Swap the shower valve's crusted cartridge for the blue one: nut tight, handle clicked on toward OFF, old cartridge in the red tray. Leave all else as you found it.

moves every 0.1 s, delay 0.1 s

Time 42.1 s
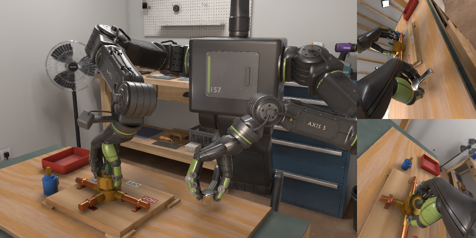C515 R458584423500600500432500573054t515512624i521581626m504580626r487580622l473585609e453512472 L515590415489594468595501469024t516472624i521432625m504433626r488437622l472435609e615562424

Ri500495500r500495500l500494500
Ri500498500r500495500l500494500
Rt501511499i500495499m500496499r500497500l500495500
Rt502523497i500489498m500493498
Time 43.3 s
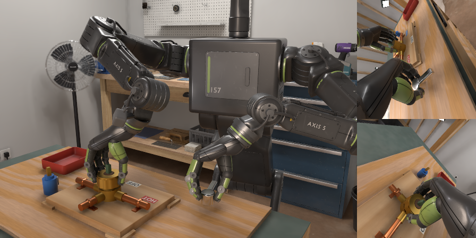C515 R459584423500600499403500522048t515514624i521577625m503578625r487571622l473573609e447506478 L515590415489594468595501469024t516472624i521432625m504433626r488437622l472435609e615562424

R502498501500448501500 Lt501484496m500506498
R503498502500448500500e473494533
R503497503500447500500e468506538
R502498503500448501500
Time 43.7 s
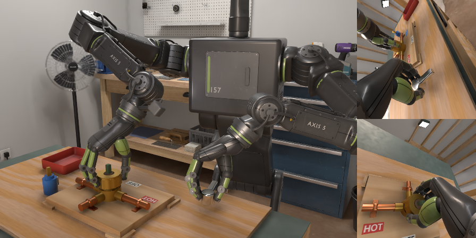C515 R459584423500600500416500446048t516514624i522577625m503578625r488570622l473573609e436502491 L515590415489594468595501469025t515473624i521432625m504434625r488437622l472435609e615562424

R501498503499449501500
R501497503499452500500
R500498503500460500500
R500498503500467500500e496497512
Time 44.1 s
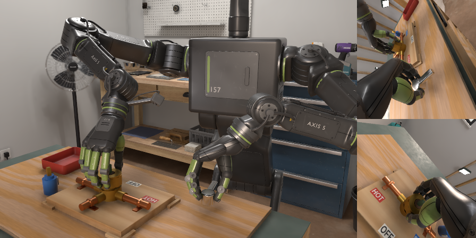C515 R460584424500600500479500402048t516514624i522577625m503578625r488570622l473573609e425506507 L515590415489594468595501469025t515473624i521432625m504434625r488437622l472435609e615562424

R500498503500471500500t500531492m501487497r500497499
R499498502500473500500e495510506
R499498502500473500500e491525507
R498498502500473500500 Lt502482495i499512497m501504498
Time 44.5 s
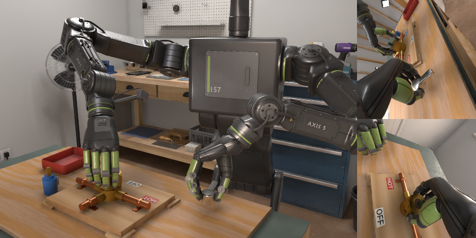C515 R460584424500600500526500404048t516514624i522577625m504578625r487570622l473573609e423507512 L515590415489594468595501469025t515473624i521432625m504434625r488437622l472435609e615562424

R498498502500472500500
R498498502501469500500
R498498502501465500500
R498498502501461499500t499531493
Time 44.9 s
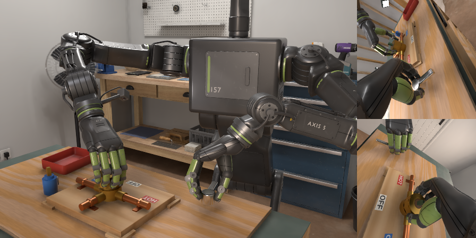C515 R460583424499600499570500429048t516515624i522577626m504579626r487570621l473573609e421520510 L515590415489594468595501469025t515472624i521432625m505433625r488437622l472435609e615562424

R497498502501455499500e512516470
R497498502501450500500
R497498502501448500500e526507453
R497498501501448500500
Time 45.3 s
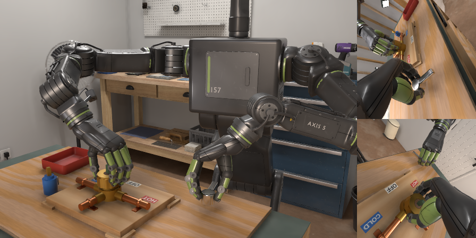C515 R459583425500600499600500492048t515515624i522578626m504579626r487570621l473573609e428525495 L515590415489594468595501469025t515472624i521432625m505433625r488437622l472435609e615562424

R497498501501448501500
R497498501501451501500e536501458
R498498500501460500500
R498498500501473500500
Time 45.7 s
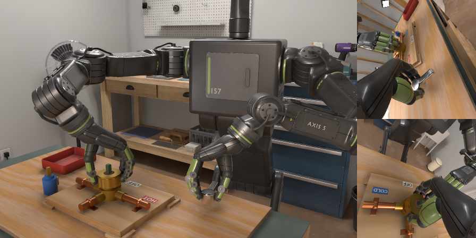C515 R459583425500600498583501556048t515515624i522577626m504579626r487570622l473573609e439526481 L515589415489594468595501469025t515472624i521432625m505433625r488437622l472435609e615562424

R499498501501487501500
hold
hold
Rt500520496i499486498m501491498r500498500
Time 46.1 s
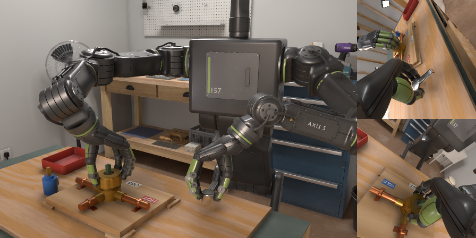C515 R458583424500600499566501575048t514515624i522577626m504579626r487570622l473573609e444526477 L515590415489594468595501469025t515472624i521432625m505433625r488437622l472435609e615562424

R500498502501502500500t500505500i500497500m500498500r500499500
R500498502501503500500t500498500i500501500m500501500r500502500l500502500
R500498502500505500500t500497500i500503500m500503500r500504500l500504500
R500499502500514500500t501493500i500506500m500506500r500508500l500509500
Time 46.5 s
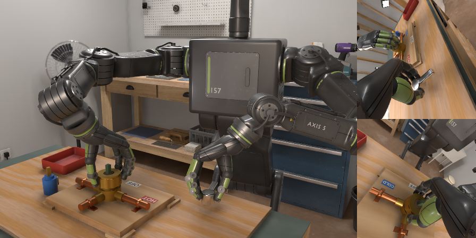C515 R458583424500600499568501573053t514512625i522580626m504582626r487573622l473575609e443526477 L515590415489594468595501469025t515472624i521432625m505433625r488437622l472435609e615562424

R501499502500524500500t501490499i499511499m500510499r501518499l500515500e486499513
R502499502500536499500t501494499i499508499r501514500
R502499503500547499500t500498500i499503500m500502500r500508500e470498533
R502500503500551499500t500501500m500498500r500501500
